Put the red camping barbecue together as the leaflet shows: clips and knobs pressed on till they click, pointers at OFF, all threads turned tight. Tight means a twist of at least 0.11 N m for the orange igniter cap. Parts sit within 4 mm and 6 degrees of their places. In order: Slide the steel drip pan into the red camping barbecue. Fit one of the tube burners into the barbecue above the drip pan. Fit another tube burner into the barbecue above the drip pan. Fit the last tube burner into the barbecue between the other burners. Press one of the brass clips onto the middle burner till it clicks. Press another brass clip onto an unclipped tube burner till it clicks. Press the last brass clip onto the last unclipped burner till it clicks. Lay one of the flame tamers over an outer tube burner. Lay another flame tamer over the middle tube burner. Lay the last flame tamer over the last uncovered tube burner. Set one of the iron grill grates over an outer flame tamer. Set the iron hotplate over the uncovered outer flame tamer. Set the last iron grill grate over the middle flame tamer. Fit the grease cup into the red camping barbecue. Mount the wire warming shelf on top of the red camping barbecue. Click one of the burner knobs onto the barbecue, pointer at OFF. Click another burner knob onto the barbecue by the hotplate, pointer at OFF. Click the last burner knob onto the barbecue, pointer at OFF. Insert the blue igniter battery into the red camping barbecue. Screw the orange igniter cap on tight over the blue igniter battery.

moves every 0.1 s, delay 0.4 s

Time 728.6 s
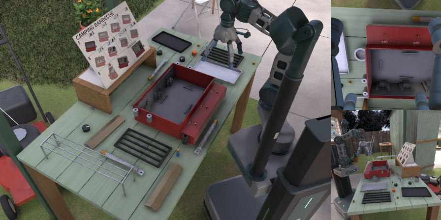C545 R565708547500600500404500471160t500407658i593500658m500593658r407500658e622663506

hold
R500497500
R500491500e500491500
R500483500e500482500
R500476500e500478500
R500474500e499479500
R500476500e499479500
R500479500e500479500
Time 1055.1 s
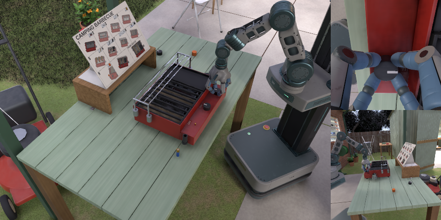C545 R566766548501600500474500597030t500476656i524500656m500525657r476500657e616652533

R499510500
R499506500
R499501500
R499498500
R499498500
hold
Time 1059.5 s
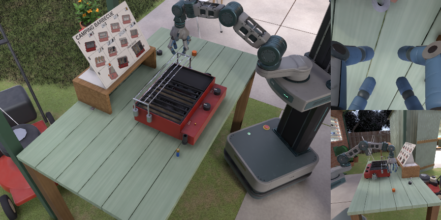C545 R518755626501600500445500584058t500462657i538500658m500539658r462500657e577678587

B514500487
B528499472
R498502499 B541498451
R501502503 B550496438
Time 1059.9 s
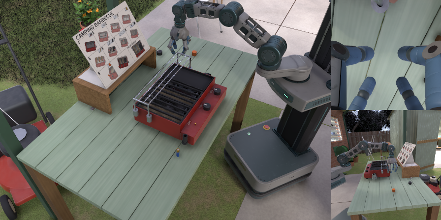C545 R517755626500600500445500584058t500462657i538500658m500539658r462500657e577678587

R501501503 B556495434
R500500501 B557495436
B555495442
B548495449
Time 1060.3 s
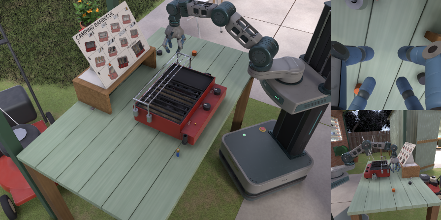C545 R508755635500600500453500588058t500462657i538500658m500539658r462500657e564678591

B538496460
B525496476
R500499498
hold
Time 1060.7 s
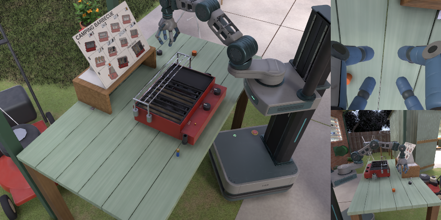C545 R500755656500600500469500595058t500462657i538500658m500539658r462500657e547678603

hold
hold
R499501500
hold
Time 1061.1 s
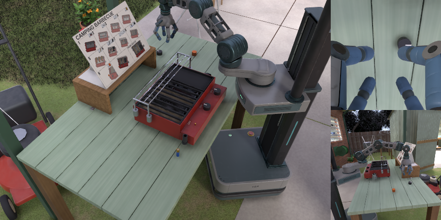C545 R498755661500600500473500596058t500462657i538500658m500539658r462500657e543678606

hold
hold
R495507504 B500500500
R490515508
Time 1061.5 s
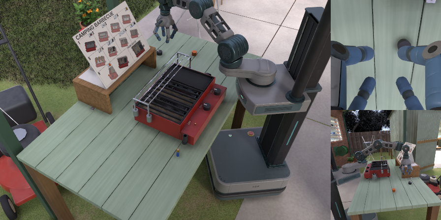C545 R498755660500600500473500596058t500462657i538500658m500539658r462500657e543678605

R484525512
R481530515
R482531515
R484529514
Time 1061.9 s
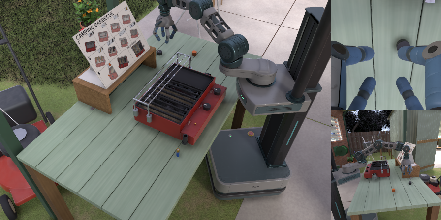C545 R495760663500600500473500596058t500462657i538500658m500539658r462500657e541681608

R490523509
R496517503
R499509500
hold
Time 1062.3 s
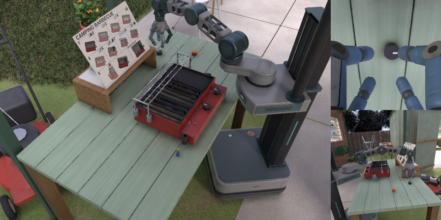C545 R488771668501600500473501596058t500462657i538500658m500539658r462500657e537696616

hold
R500499501
hold
R500502500
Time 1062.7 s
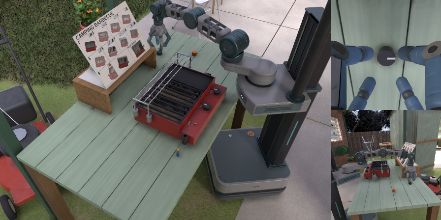C545 R487776668500600500473500596058t500462657i538500658m500539658r462500657e537700618

R500512501
R500522501
R500525501
R499522499
R500513499
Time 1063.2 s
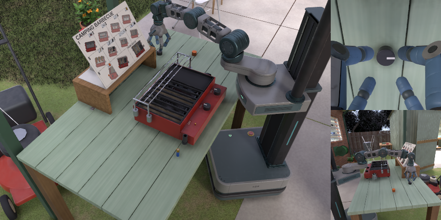C545 R487776669500600500473500596058t500462657i538500658m500539658r462500657e537701618

hold
hold
Rt500505500i495500500m500494500r505500500
hold
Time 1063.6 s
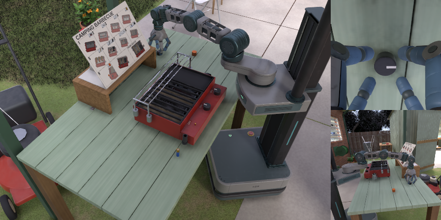C545 R487786668500600500473500596058t500462657i538500658m500539658r462500657e537706619

Rt500505500i495500500m500494500
Rt500505500i495500500m500494500r505500500
Rt500505500i495500500m500494500r504500500
Rt500505500i495500500m500494500r504500500
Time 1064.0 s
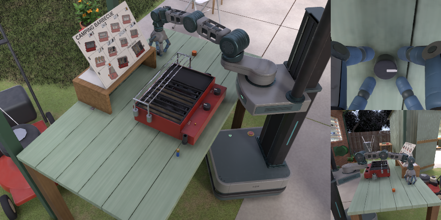C545 R487786669500600500473500596051t500465657i535500658m500535658r465500657e537705619

Rt500505500i495500500m500494500r504500500
Rt500505500i495500500m500494500r504500500
Rt500501500i495500500m500499499r504500500
Rt500499500i495500500r505500500
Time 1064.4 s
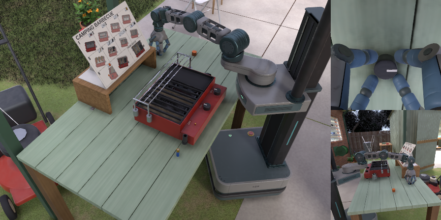C545 R487786669500600500473500596038t500471657i530500657m500528658r469500657e537705619

Rt500507497i491500496m500488495r509500497
Rt500521490i472500484m500468483r528500485
Rt500532481i457500469m500454468r543500470
Rt500534479i454500465m500451463r546500465
Ri455500465
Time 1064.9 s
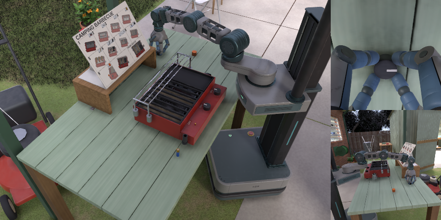C545 R487786669500600500473500596033t500474657i525500658m500526657r473500658e537705619

Rt500532480
hold
hold
R500487500
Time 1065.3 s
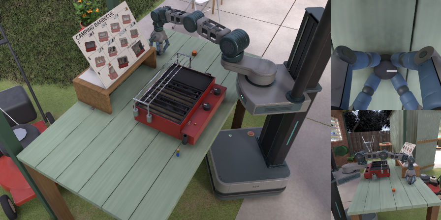C545 R487786669500600500473500596030t500475656i524500657m500524657r475500657e537705619

R500473498
R502461489e500468484
R505456477e500458473
R506456467e502455465
R508459461
R509462458
